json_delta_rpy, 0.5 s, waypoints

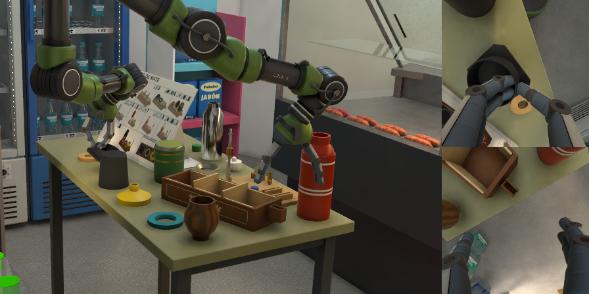R 629 -57 161, 0 0 -100, 100 0 0, 126, tips 0 -75 146, 12 74 147, -12 74 147. L 154 497 80, -17 2 -99, -98 13 17, 0, tips 0 9 144, 12 -7 147, -12 -7 146. Base. Camera 250 -1534 666, 14 95 -28, 99 -13 5

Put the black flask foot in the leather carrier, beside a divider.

{"right": {"position": {"x": 0.0, "y": -0.2, "z": 0.0}, "rotation": {"roll": 0.1, "pitch": 0.0, "yaw": 0.0}}, "left": {"position": {"x": 68.2, "y": -28.9, "z": 95.5}, "rotation": {"roll": -0.3, "pitch": -1.4, "yaw": -34.3}, "thumb": {"thumb_x": 0.0, "thumb_y": -12.0, "thumb_z": -5.0}, "index": {"index_x": 0.0, "index_y": 13.3, "index_z": -6.2}, "middle": {"middle_x": 0.0, "middle_y": 11.4, "middle_z": -5.4}}, "base": {"forward": 0.1, "left": -0.1, "turn_left": 0.0}}
